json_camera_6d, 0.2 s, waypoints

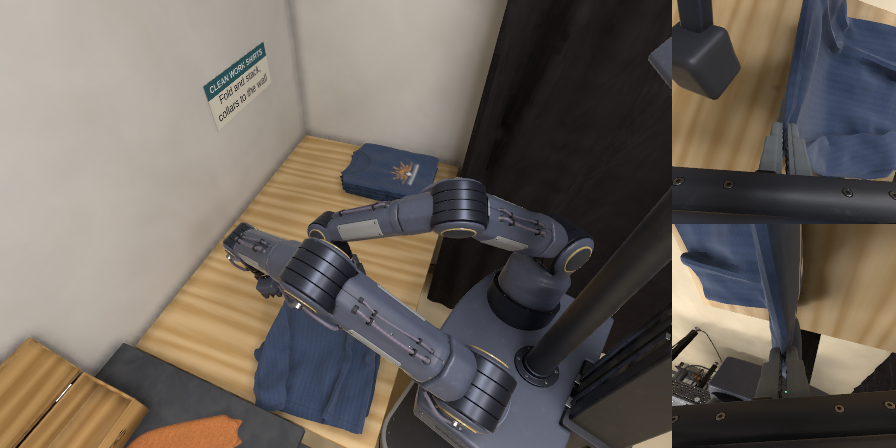R 59 207 904, 37 87 33, 28 -44 85, 4. L -110 180 936, 42 63 66, -13 76 -64, 3. Base. Camera 980, -5 -67 -74
{"right": {"position": [0.059, 0.207, 0.904], "rotation": [-0.887, 0.222, 0.405, 0.280, -0.439, 0.854], "gripper": 0.004}, "left": {"position": [-0.110, 0.180, 0.936], "rotation": [0.898, -0.181, -0.400, -0.133, 0.756, -0.641], "gripper": 0.003}, "base": [0.000, 0.000, 0.000]}

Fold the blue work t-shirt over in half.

{"right": {"position": [0.066, 0.209, 0.938], "rotation": [-0.881, 0.224, 0.417, 0.275, -0.474, 0.836], "gripper": 0.001}, "left": {"position": [-0.103, 0.181, 0.971], "rotation": [0.890, -0.169, -0.423, -0.158, 0.755, -0.636], "gripper": 0.000}, "base": [0.000, 0.000, -0.001]}
